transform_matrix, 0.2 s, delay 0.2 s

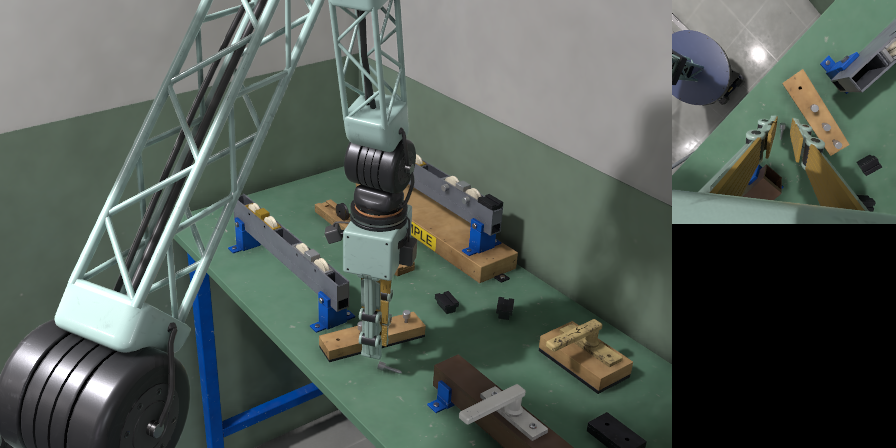R 634 156 63, 0 0 -100, 91 41 0, 28. Base. Camera -284 -630 991, 62 60 -50, 69 -72 0
matrix: -0.410 0.912 0.002 0.634 0.912 0.410 0.004 0.156 0.003 0.004 -1.000 0.063; gripper: 0.028
base: 0.000 0.000 0.000

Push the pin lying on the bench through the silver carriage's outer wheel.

matrix: -0.413 0.911 0.002 0.633 0.911 0.413 0.000 0.156 -0.001 0.002 -1.000 0.054
